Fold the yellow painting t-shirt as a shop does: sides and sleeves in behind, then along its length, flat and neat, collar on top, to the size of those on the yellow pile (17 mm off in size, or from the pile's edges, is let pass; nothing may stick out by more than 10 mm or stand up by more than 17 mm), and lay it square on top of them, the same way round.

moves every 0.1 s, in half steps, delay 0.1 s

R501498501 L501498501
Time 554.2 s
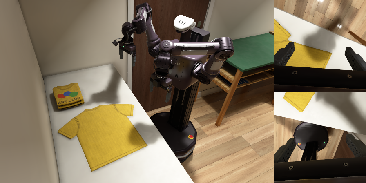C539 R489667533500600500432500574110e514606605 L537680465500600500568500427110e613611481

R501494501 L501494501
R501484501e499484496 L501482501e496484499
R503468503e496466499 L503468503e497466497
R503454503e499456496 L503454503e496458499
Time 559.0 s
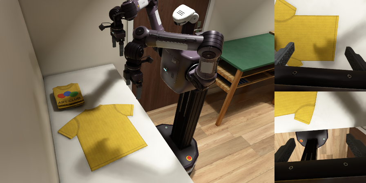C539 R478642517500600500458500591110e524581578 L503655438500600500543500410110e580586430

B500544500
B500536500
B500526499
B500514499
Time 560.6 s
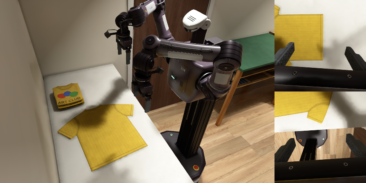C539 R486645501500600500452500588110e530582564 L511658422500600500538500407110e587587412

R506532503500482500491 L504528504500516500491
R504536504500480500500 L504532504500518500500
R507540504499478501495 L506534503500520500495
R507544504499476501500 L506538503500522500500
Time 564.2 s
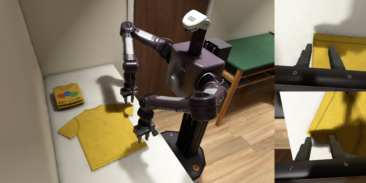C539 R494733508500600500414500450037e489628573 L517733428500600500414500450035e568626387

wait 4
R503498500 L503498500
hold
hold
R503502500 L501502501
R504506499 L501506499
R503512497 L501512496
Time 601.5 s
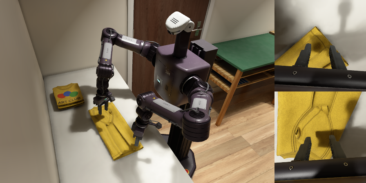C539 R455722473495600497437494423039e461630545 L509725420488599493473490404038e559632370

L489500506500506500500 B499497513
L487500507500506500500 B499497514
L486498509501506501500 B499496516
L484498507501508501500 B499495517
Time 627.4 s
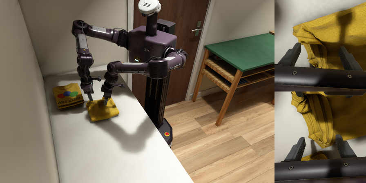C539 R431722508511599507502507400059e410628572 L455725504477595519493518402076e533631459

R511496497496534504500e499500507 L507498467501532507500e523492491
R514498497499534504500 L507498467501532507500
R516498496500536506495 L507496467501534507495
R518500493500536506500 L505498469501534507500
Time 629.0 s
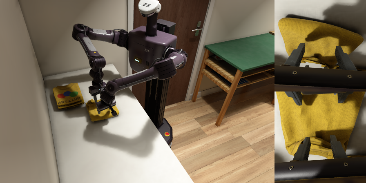C539 R446724498500600500414500449042e413631560 L455727481480589541412503452065e539629457

R513524487500522500500 L501512499501516507500
R508530491500514500500 L501520499499510504500
R504534499 L501528501499504501500
R501534501 L503532503
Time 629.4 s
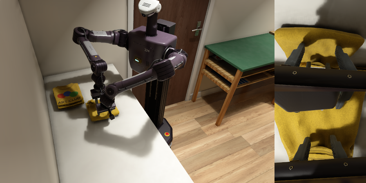C539 R448731496500600500409500459042e414635556 L455732480481588543409500460065e537631457

R501530501 L501530501
R501516501 L501518501
R501504501
hold
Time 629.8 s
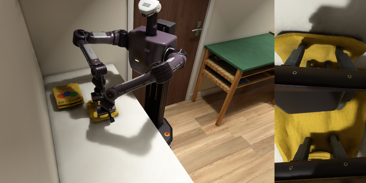C539 R448735496500600500409500459042e414637555 L455736480481588543409500460065e536634457

hold
hold
hold
R499498507
R496498513
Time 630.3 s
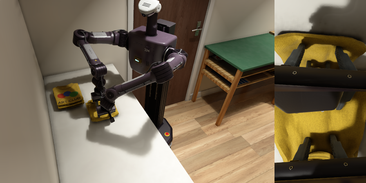C539 R448735496500600500409500459042e414637555 L455736480481588543409500460065e536634457

R494498517
R494498520e494492514
R493498518
R493498518
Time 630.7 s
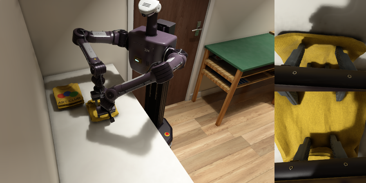C539 R446735500500600500409500459042e412636559 L455736480481588543409500460065e536634457

R493500521
R492498523500502500500
R492498523
R493498521
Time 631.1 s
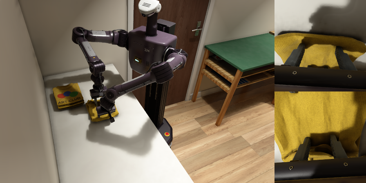C539 R444735505500600500409500460042e410636563 L455736480481588543409500460065e536634457

R494498520
R493498518
R493498518
R493496518
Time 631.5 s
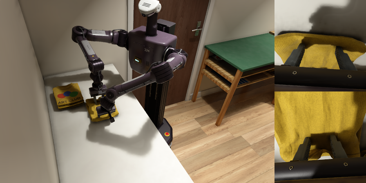C539 R442735509500600500409500459042e409636568 L455736480481588543409500460065e536634457

R494496517
R497498514
R499500507
hold
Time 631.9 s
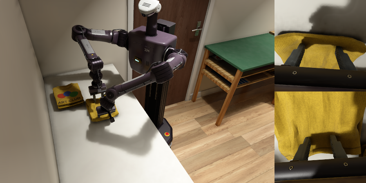C539 R441734512500600500409500459042e408636571 L455736480481588543409500460065e536634457

R501498501
hold
R501498501500500500504
R501496501
R501490504500500500511
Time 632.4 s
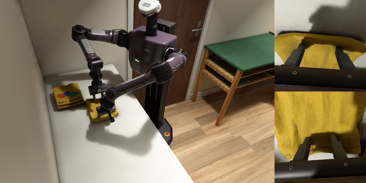C539 R441734512500600500409500459042e408636571 L455736480481588543409500460065e536634457

R500486508
R500484511500500500519
R501484513
R500486514500500500511
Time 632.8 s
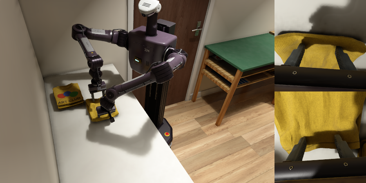C539 R440731514500600500409500460061e408635574 L455736480481588543409500460065e536634457

R500488517
R497492520500500500509
R494496525
R495498531500500500510
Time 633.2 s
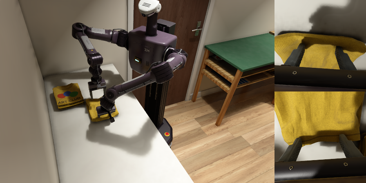C539 R439729519500600500409500459088e407635579 L455736480481588543409500460065e536634457

R496500533e497498528
R496502530501500501506
R497504520
R499504510
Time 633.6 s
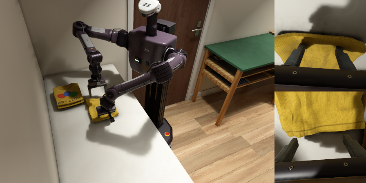C539 R438730524500600500409500459097e406635585 L455736480481588543409500460065e536634457

R500510506
R503516503
R503520500
R503520500
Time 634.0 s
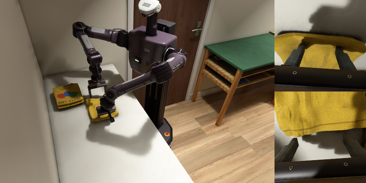C539 R438733525500600501409500459097e406637584 L455736480481588543409500460065e536634457

R501520501
R501520501
R503516500
R503512500
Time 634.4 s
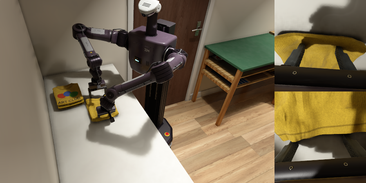C539 R438738525500600501409500459097e405639583 L455736480481588543409500460065e536634457

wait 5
L503500500
hold
L503498500
L504496499
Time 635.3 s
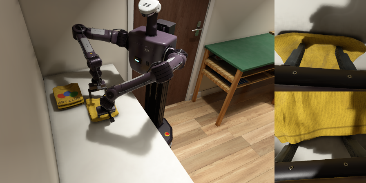C539 R438739525500600500409500459097e405639583 L455736480481588543409500460065e536634457

hold
L506498497
L506500494
L506500491
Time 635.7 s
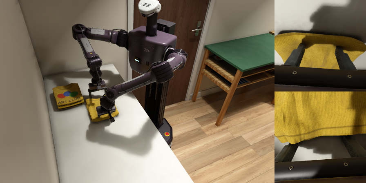C539 R438739525500600500409500459097e405639583 L455735480481588543409500459065e537634457

L506500491
L506500491
L506500491
L507498493
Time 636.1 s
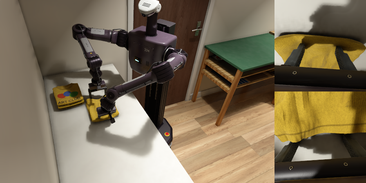C539 R438739525500600500409500459097e405639583 L456736478481588543409500459065e538634456

L507498493
L507500493e500512497
L506500494e503516494
L504498496e501514496
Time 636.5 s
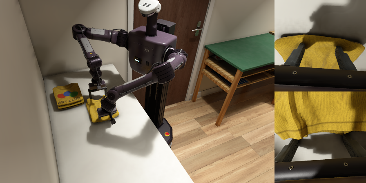C539 R438739525500600500409500459097e405639583 L457736476481588543409500459065e539635455

L503498497
hold
hold
hold
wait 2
